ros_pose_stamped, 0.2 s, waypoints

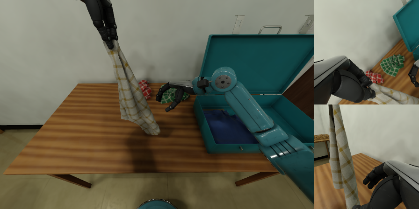R 476 -25 261, -31 59 -74, 86 51 5, 50, tips 15 14 124, 21 79 125, 4 79 125. L 495 126 483, -3 -13 -99, -98 20 0, 0, tips 14 -39 125, 21 -52 126, 4 -51 125. Base. Head 0 46. Camera 158 0 581, 70 0 -72, 0 -100 0
right_pose: {position: {x: 0.4763, y: -0.0255, z: 0.2613}, orientation: {x: -0.454, y: -0.816, z: -0.196, w: 0.299}}
right_gripper: {position: 0.0501}
right_thumb: {thumb_x: 0.0152, thumb_y: 0.0142, thumb_z: 0.1239}
right_index: {index_x: 0.0212, index_y: 0.0793, index_z: 0.1251}
right_middle: {middle_x: 0.0042, middle_y: 0.0794, middle_z: 0.1253}
left_pose: {position: {x: 0.4953, y: 0.1258, z: 0.4828}, orientation: {x: 0.633, y: -0.771, z: 0.044, w: 0.054}}
left_gripper: {position: 0.0000}
left_thumb: {thumb_x: 0.0139, thumb_y: -0.0387, thumb_z: 0.1253}
left_index: {index_x: 0.0211, index_y: -0.0521, index_z: 0.1261}
left_middle: {middle_x: 0.0038, middle_y: -0.0508, middle_z: 0.1252}
base: {forward: 0.0000, left: 0.0000, turn_left: 0.000}
head: {pan: 0.000, tilt: 0.797}

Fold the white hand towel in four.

right_pose: {position: {x: 0.4762, y: -0.0281, z: 0.2587}, orientation: {x: -0.459, y: -0.807, z: -0.205, w: 0.311}}
right_gripper: {position: 0.0498}
right_thumb: {thumb_x: 0.0154, thumb_y: 0.0143, thumb_z: 0.1239}
right_index: {index_x: 0.0211, index_y: 0.0790, index_z: 0.1250}
right_middle: {middle_x: 0.0042, middle_y: 0.0795, middle_z: 0.1252}
left_pose: {position: {x: 0.4953, y: 0.1258, z: 0.4829}, orientation: {x: 0.633, y: -0.771, z: 0.044, w: 0.054}}
left_thumb: {thumb_x: 0.0157, thumb_y: -0.0513, thumb_z: 0.1210}
left_index: {index_x: 0.0200, index_y: -0.0416, index_z: 0.1220}
left_middle: {middle_x: 0.0041, middle_y: -0.0490, middle_z: 0.1245}
base: {forward: 0.0000, left: -0.0001, turn_left: 0.000}
head: {pan: 0.000, tilt: 0.796}
